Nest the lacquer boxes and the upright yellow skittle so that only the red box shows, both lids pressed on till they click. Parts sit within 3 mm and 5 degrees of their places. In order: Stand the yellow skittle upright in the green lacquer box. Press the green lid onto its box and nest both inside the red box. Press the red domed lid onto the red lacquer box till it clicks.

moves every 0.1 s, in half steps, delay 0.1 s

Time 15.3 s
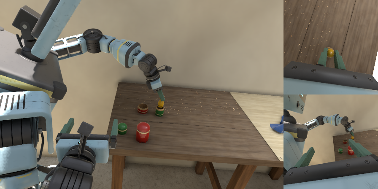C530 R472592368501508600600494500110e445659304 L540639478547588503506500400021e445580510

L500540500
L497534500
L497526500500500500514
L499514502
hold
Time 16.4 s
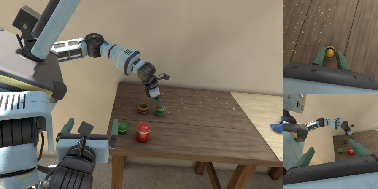C530 R472592368501508600600494500110e445659304 L538647477547588503506500400035e445582512

L440482462500508503500e482466519
L428484452500510503500e478464520
L422486447500512503534
L420490443500514503500
L419494441500516503500
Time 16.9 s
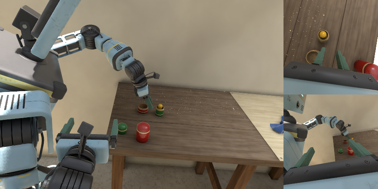C530 R472592368501508600600494500110e445659304 L518642464546589499496501400051e439574517

L420496443500516503500e488478505
L421496441500514503500e491474498
L420498440499514504500e494480498
L421500438499514504500e501484490
L427504443499514502500e503488487
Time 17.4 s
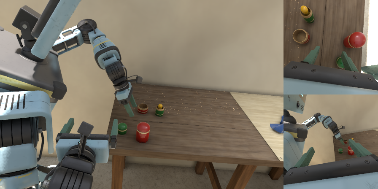C530 R472592368501508600600494500110e445659304 L497642449543590493483500401069e437568516

L438506450499512502500
L457508464500508503500
L476508479500506503500
L488506490
hold
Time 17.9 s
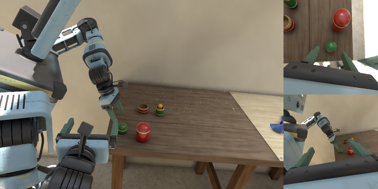C530 R472592368501508600600494500110e445659304 L485644439541591489475500403069e439567514

hold
hold
L504516501
L510534501
L518552497
L525564495500500500490
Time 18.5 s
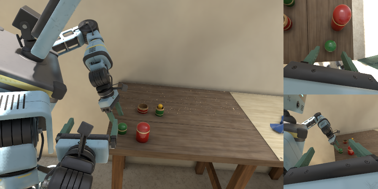C530 R472592368501508600600494500110e445659304 L487651439540591489475500403069e441572513

L522556495
L517538496
L508518497e508510491
L503506500e502498494
hold
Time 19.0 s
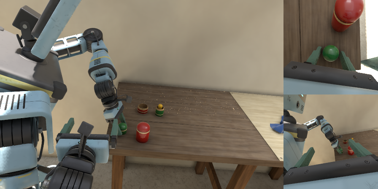C530 R472592368501508600600494500110e445659304 L491660438540591489474500403059e445578510

L499500502500500500460
L500498500500500500460
L500498500500500500460
L500500500500500500460
L500500500500500500490
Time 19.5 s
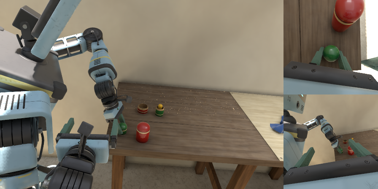C530 R472592368501508600600494500110e445659304 L491660438540591489474500403044e445577510

L500500500500500500490
L500500500500500500490
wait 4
L502486501
L506472505
L520454517500496500500
L534444531500490500500
L550444546500486500500
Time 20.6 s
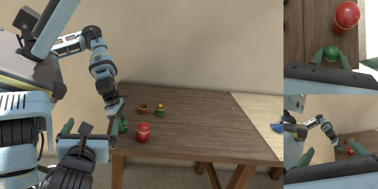C530 R472592368501508600600494500110e445659304 L494652441541591490477500403044e442573512

L564454557500484500500
L573464562500484500500e491494511
L575474566500482500500e496498505
L575482566500482500500e503506500
L575486566501484498500e508514497
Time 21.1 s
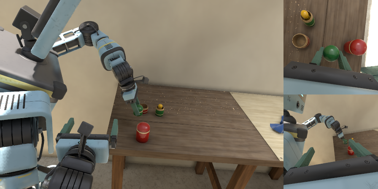C530 R472592368501508600600494500110e445659304 L512641457541591496492499400044e440572515

L570490562501484498500e509512492
L563494556502486501500
L546498542502490501500
L529498525501494498500
L514498512500496497500
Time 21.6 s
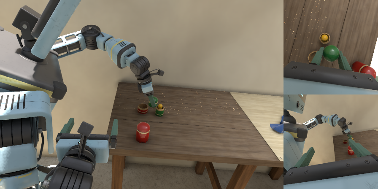C530 R472592368501508600600494500110e445659304 L529639472541591502504500400044e443576512

L503500503
hold
hold
L506500505501500496500
L517498511500500487500
